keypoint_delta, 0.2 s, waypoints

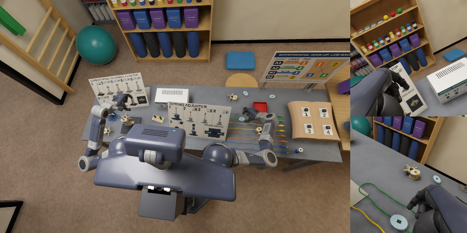R 350 1257 513, -37 93 -4, -10 0 99, 30, tips 15 16 125, 15 78 125, 6 43 74, -10 40 66, -22 39 59. L -425 960 530, 27 95 14, -11 17 -98, 45, tips 15 -5 124, 15 -87 126, 6 -43 74, -10 -41 66, -21 -39 60. Base. Camera 1305, -12 91 40, 99 14 0

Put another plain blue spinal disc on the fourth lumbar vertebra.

R492514503498499505500499496t500499500i500500500m500501500r500500500l500500500 L500500500501499505500501496t500500500m500500500r500500499l500500500 B500500500
